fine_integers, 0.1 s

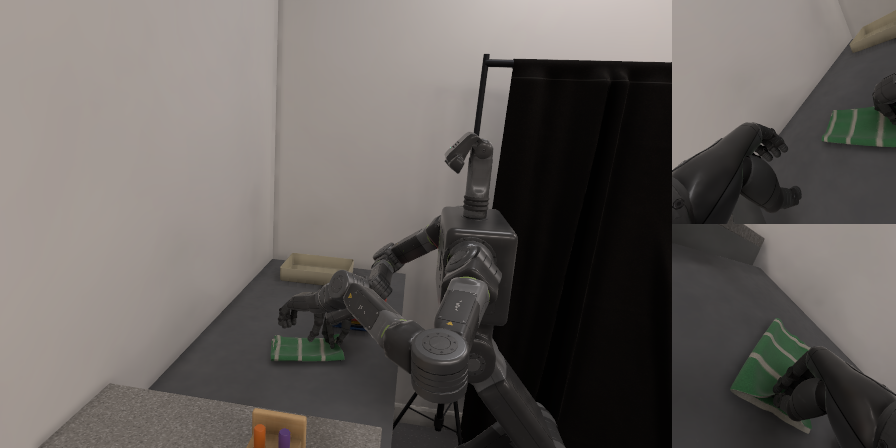R 366 -35 24, 12 3 -99, 96 26 13, 0, tips 13 36 125, 22 49 125, 2 50 126, -12 47 122, -28 49 110. L 413 213 193, 22 -13 -97, -84 48 -26, 52, tips 15 -13 124, 21 -81 125, 4 -81 125, -13 -81 122, -27 -83 109. Base. Camera 178 1270 760, 15 -96 -26, -98 -17 6
36608,-3468,2448,18610,24275,1566,0,1332,3571,12491,2187,4878,12520,154,4986,12572,-1241,4651,12200,-2806,4872,10961,41306,21286,19300,-14930,25908,-3365,5223,1491,-1334,12443,2077,-8058,12496,411,-8057,12506,-1251,-8104,12181,-2744,-8288,10925,0,0,0

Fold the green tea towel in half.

36530,-3438,2262,18611,24282,1569,0,2025,7430,10538,1867,2797,11480,469,3930,12028,-1241,4648,12201,-2796,4868,10961,41304,21300,19307,-14927,25905,-3370,5220,1488,-1350,12474,2073,-8059,12498,407,-8065,12503,-1293,-8073,12192,-2733,-8235,10906,-3,1,-5
